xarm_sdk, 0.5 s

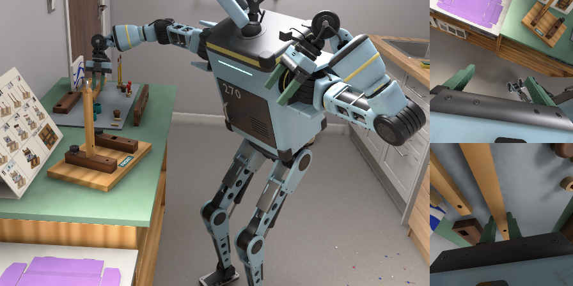R 316 -729 52, 22 26 -94, -78 62 -1, 23. L 309 320 385, 43 -26 -86, -51 -86 0, 110. Base. Camera 1147 1027 765, -60 -66 -45, -77 64 8
right.set_servo_cartesian([315.6, -728.9, 51.6, -179.1, 19.9, -128.0])
right.set_gripper_position(179)
left.set_servo_cartesian([309.1, 320.4, 384.9, -179.9, -30.3, -30.6])
left.set_gripper_position(850)
base.move(0.0, 0.0, 0.0)

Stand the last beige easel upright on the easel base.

right.set_servo_cartesian([336.8, -673.0, 145.5, -166.3, 10.8, -115.2])
right.set_gripper_position(2)
left.set_servo_cartesian([308.9, 320.6, 384.9, -179.9, -30.3, -30.6])
